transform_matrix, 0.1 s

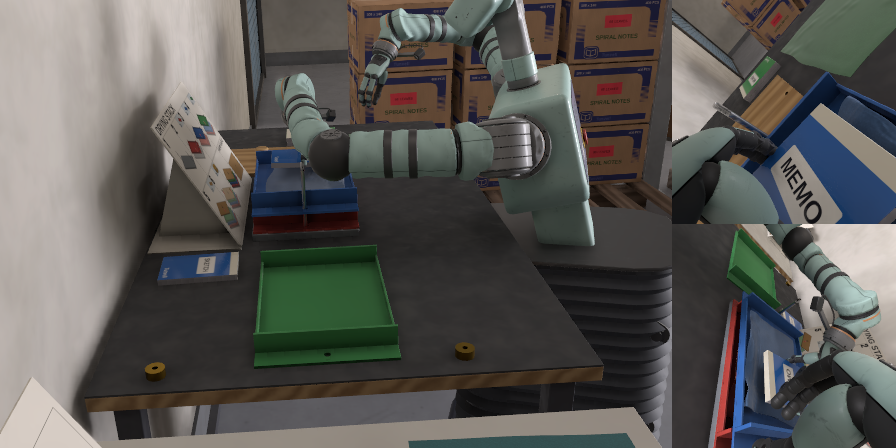R 466 -210 1017, 16 6 -99, 25 96 10, 27, tips 12 20 104, 18 59 105, 4 60 105. L 591 -34 921, 1 0 -100, -34 94 0, 81, tips 13 14 101, 18 -94 101, 4 -94 101. Base. Camera 44 1509 1444, 27 -88 -39, -96 -28 -3
right matrix: -0.954 0.252 0.161 0.466 0.265 0.962 0.062 -0.210 -0.139 0.101 -0.985 1.017; gripper: 0.027; thumb: 0.012 0.020 0.104; index: 0.018 0.059 0.105; middle: 0.004 0.060 0.105
left matrix: -0.940 -0.341 0.006 0.591 -0.341 0.940 -0.001 -0.034 -0.005 -0.003 -1.000 0.921; gripper: 0.081; thumb: 0.013 0.014 0.101; index: 0.018 -0.094 0.101; middle: 0.004 -0.094 0.101
base: 0.000 0.000 0.000

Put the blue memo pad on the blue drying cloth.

right matrix: -0.954 0.252 0.161 0.466 0.265 0.962 0.060 -0.210 -0.140 0.100 -0.985 1.017; thumb: 0.012 0.020 0.105
left matrix: -0.940 -0.341 0.006 0.590 -0.341 0.940 -0.002 -0.035 -0.005 -0.004 -1.000 0.919; thumb: 0.013 0.000 0.104; index: 0.017 -0.077 0.105; middle: 0.004 -0.087 0.103
